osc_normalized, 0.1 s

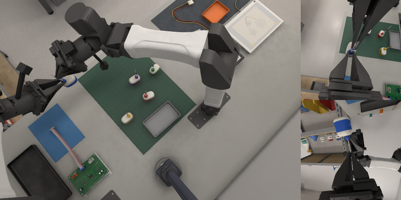R 455 45 1026, 19 95 -23, -98 18 -7, 4. L 460 63 989, 6 -72 -69, -100 0 -9, 13. Camera 125 -22 1556, 16 -15 -97, -68 -73 0

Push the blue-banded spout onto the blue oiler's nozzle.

[-0.003, 0.001, -0.008, 0.000, 0.000, 0.000, 1.00, -0.004, 0.002, -0.002, 0.001, 0.008, 0.003, 0.93]
